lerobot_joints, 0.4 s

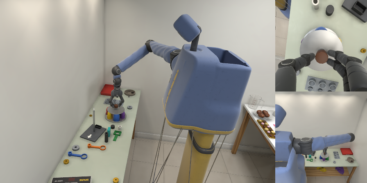R joints 79 74 -110 111 -62 -14 119, 550 -529 916, 0 1 -100, 99 11 0, 37, tips 0 -31 176, 15 29 178, -15 28 177. Torso joints 919. Base. Camera 406 1218 1979, -3 -89 -46, -100 -1 8
{"j1.pos": 79.0, "j2.pos": 73.9, "j3.pos": -109.7, "j4.pos": 111.4, "j5.pos": -62.2, "j6.pos": -13.7, "j7.pos": 118.6, "grip.pos": 24, "thumb_x.pos": 0.0, "thumb_y.pos": -30.6, "thumb_z.pos": 175.7, "index_x.pos": 15.2, "index_y.pos": 29.2, "index_z.pos": 177.6, "middle_x.pos": -15.2, "middle_y.pos": 28.3, "middle_z.pos": 177.2, "t1.pos": 919.3, "forward.pos": 0.0, "left.pos": 0.0, "turn_left.pos": 0.0}

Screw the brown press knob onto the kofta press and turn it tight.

{"j1.pos": 80.8, "j2.pos": 73.6, "j3.pos": -112.0, "j4.pos": 111.2, "j5.pos": -61.9, "j6.pos": -13.3, "j7.pos": 73.9, "grip.pos": 27, "thumb_x.pos": 0.0, "thumb_y.pos": -32.6, "thumb_z.pos": 176.7, "index_x.pos": 15.2, "index_y.pos": 31.5, "index_z.pos": 178.6, "middle_x.pos": -15.2, "middle_y.pos": 30.9, "middle_z.pos": 178.2, "t1.pos": 919.7, "forward.pos": 0.0, "left.pos": 0.1, "turn_left.pos": 0.0}
